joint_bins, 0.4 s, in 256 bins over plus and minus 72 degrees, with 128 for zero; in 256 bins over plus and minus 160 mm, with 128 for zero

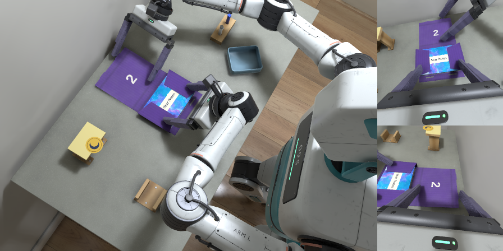R joints 60 42 -48 62 -79 76 -64, 617 -224 824, 21 68 -71, 95 -32 -3, 128. L joints 93 -8 -103 100 -130 82 101, 444 -144 834, 62 -16 -77, -25 -97 0, 119. Torso joints 269. Base. Camera 380 318 1940, 2 -34 -94, -95 -29 9

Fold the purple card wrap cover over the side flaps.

132 132 129 136 129 132 137 255 128 128 128 128 128 128 128 238 128 128 128 128
